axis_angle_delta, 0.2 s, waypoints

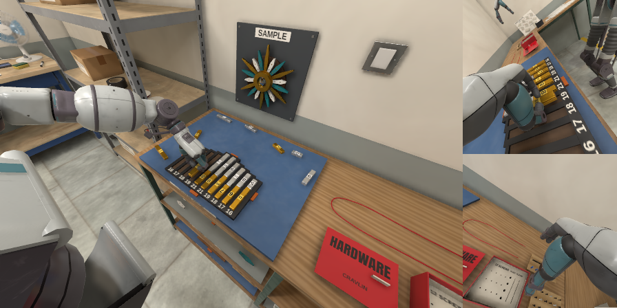R 556 -414 319, 0 0 -100, 100 0 0, 119, tips 21 -14 152, 30 130 154, 6 130 155. L 462 467 59, 3 -13 -99, -9 99 -13, 5, tips 24 -40 134, 27 -74 136, 9 -55 79. Base. Head 39 44. Camera 168 51 618, 56 45 -70, 63 -78 0

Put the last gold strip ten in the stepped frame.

right position: 0.0 0.0 0.0
left position: -0.3 -0.3 -0.7; rotation: -0.01 0.26 -0.97 2.2; gripper: 0.0; thumb: 0.0 -0.6 -0.3; index: 0.1 0.6 -0.3; middle: 0.0 0.0 0.0
base: 0.0 0.0 0.0
